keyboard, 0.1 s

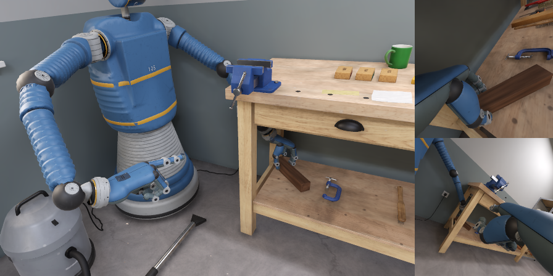R -210 625 789, 44 85 31, 69 -53 49, 0, tips 68 116 154, 46 225 160, 9 57 116, -17 53 108. L 401 975 1457, -2 99 -11, -95 -5 -31, 52, tips 26 -33 198, 41 -111 199, 12 -111 200, -18 -68 91. Camera 1013, -3 46 89, 100 7 0

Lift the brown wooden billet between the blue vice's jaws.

L> a5 s4 k1 q2 x15
